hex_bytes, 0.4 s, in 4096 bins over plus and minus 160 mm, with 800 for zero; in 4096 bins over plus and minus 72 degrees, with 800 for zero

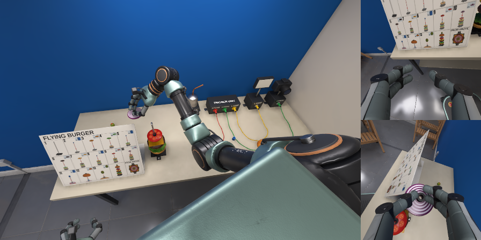R -211 513 456, -69 71 -10, -39 -25 88, 10, tips 0 -14 145, 12 12 145, -12 15 147. L -343 653 39, -36 68 63, 93 27 24, 32, tips 0 25 146, 12 -24 147, -12 -24 147. Base. Head -30 52. Camera 1700, 0 79 62, 100 0 0

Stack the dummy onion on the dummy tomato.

8117F6803800800800F158008008008008008008008008007F57F57FA800800800BED800800800800800800800800800600A89704800800
